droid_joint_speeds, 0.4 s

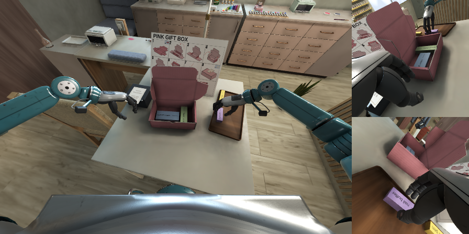R joints 54 49 -55 79 105 -60 -67, 520 -242 815, 3 13 -99, 23 96 14, 39, tips 15 20 125, 21 73 126, 4 74 125. L joints 58 64 -60 106 100 -51 -16, 458 209 894, -18 -26 -95, -65 75 -8, 36, tips 15 -21 124, 21 -72 126, 4 -73 125. Torso joints 278. Base. Head 0 56. Camera 151 0 1321, 56 0 -83, 0 -100 0

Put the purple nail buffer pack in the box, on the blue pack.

[-0.03, -0.03, 0.00, -0.06, 0.00, 0.02, -0.06, 0.58, 0.000, -0.003, 0.000, 0.000, 0.004, 0.000, 0.000, 0.000, 0.000, 0.00, 0.00, 0.00, 0.00, 0.00, 0.00, 0.00, 0.62, 0.000, 0.000, 0.000, 0.000, 0.000, 0.000, 0.000, 0.000, 0.000, 0.000, 0.000, 0.000, 0.000, 0.00, 0.00]
